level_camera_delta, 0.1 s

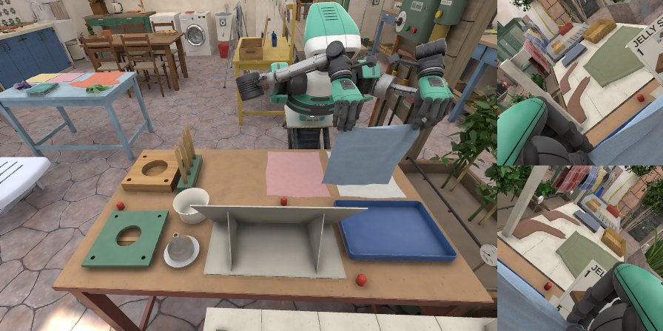R 287 365 617, 3 98 -21, 7 -21 -98, 0, tips 14 35 124, 20 48 124, 4 52 124, -13 46 122, -28 49 109. L 485 363 611, -6 98 -20, 16 21 96, 0, tips 13 -46 123, 22 -52 126, 2 -50 126, -13 -47 122, -27 -49 109. Base. Camera 696, -2 63 77, 100 3 0

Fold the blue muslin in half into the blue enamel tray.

R520506482498501501499t502512496i500492497m500499499r500500500l501500500 L521503481499500500501t504483492i498517493m502508496r500500500l500499500 B500500500
